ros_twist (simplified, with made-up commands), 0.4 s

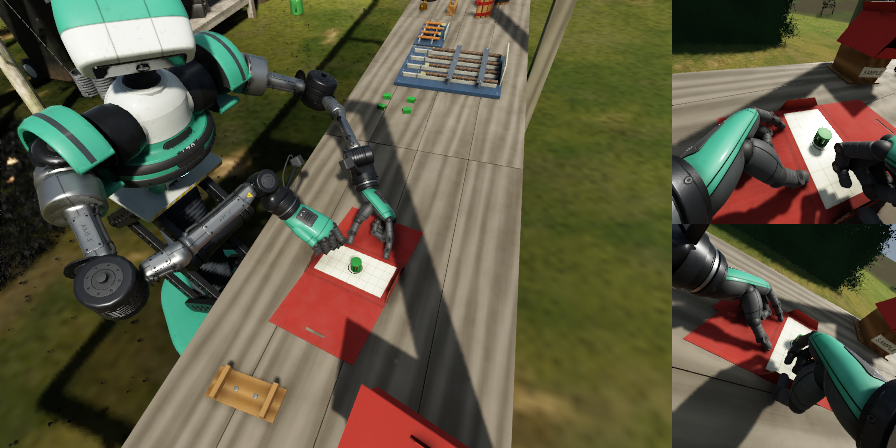R 508 20 840, 7 17 -98, 100 1 7, 6, tips 18 33 103, 18 66 107, 6 43 74, -9 40 66, -21 39 59. L 595 72 829, 1 -69 -73, -100 0 -2, 53, tips 25 -2 125, 21 -96 126, 6 -44 67, -9 -41 59, -21 -40 54. Base. Camera 840 -454 1537, -36 57 -74, 86 51 -3

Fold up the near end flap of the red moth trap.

right_twist: {linear: {x: 0.039, y: 0.002, z: -0.019}, angular: {x: 0.00, y: 0.00, z: 0.00}}
right_gripper: {position: 0.009}
right_thumb: {thumb_x: -0.002, thumb_y: -0.010, thumb_z: 0.005}
right_index: {index_x: 0.000, index_y: 0.000, index_z: 0.000}
right_middle: {middle_x: 0.000, middle_y: 0.000, middle_z: 0.000}
right_ring: {ring_x: 0.000, ring_y: 0.000, ring_z: 0.000}
right_little: {little_x: 0.000, little_y: 0.000, little_z: 0.000}
left_twist: {linear: {x: 0.000, y: 0.000, z: 0.000}, angular: {x: 0.00, y: 0.00, z: 0.00}}
left_gripper: {position: 0.038}
left_thumb: {thumb_x: 0.000, thumb_y: 0.000, thumb_z: 0.000}
left_index: {index_x: 0.000, index_y: 0.000, index_z: 0.000}
left_middle: {middle_x: 0.000, middle_y: 0.000, middle_z: 0.000}
left_ring: {ring_x: 0.000, ring_y: 0.000, ring_z: 0.000}
left_little: {little_x: 0.000, little_y: 0.000, little_z: 0.000}
cmd_vel: {linear: {x: 0.000, y: 0.000}, angular: {z: 0.000}}
